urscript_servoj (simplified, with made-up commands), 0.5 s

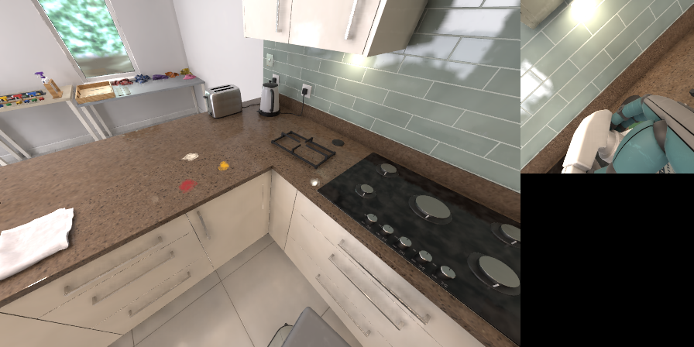R joints 47 42 -33 66 99 82 -5, 467 -402 262, 71 69 -14, 65 -72 -24, 47, tips 12 7 104, 17 64 105, 4 71 105. Torso joints 552. Base. Head 43 43. Camera 1 214 620, 54 50 -68, 68 -73 0
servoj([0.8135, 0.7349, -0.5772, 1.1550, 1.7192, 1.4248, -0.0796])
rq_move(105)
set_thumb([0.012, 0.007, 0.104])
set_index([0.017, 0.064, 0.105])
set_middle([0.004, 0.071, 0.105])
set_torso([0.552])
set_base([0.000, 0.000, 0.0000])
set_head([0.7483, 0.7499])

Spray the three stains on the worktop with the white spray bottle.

servoj([0.8131, 0.7333, -0.5784, 1.1552, 1.7185, 1.4250, -0.0805])
rq_move(151)
set_thumb([0.014, 0.018, 0.103])
set_index([0.018, 0.058, 0.105])
set_middle([0.004, 0.066, 0.105])
set_base([0.003, 0.011, -0.0054])
set_head([0.7462, 0.7499])
